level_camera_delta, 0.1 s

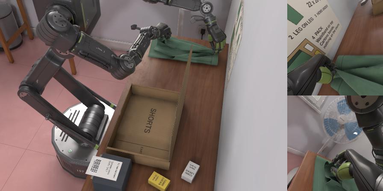R 102 1001 1371, 21 91 35, 48 -41 77, 0, tips 19 44 122, 26 58 126, 4 58 125, -12 52 122, -28 53 109. L 373 1007 1256, 5 100 -8, -52 9 85, 0, tips 12 -52 119, 19 -61 127, 2 -58 125, -12 -51 122, -27 -53 109. Base. Camera 1041, 0 73 68, 100 0 0

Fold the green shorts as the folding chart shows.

R503503507501499500500t501528484i493481491m501490495r499500499l500500500 L502502505500499499500t507480489i501524490m503510495r500500500l500500500 B500500500
